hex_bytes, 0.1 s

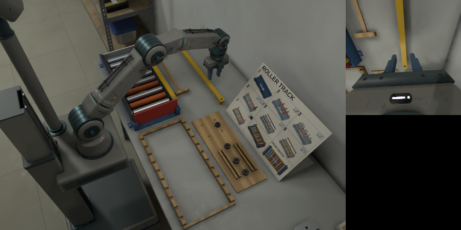R 199 1048 1054, 0 100 0, 90 0 44, 37. Base. Camera 1967, 0 79 61, 100 0 0

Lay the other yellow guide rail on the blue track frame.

927800848800800800A8C800800800
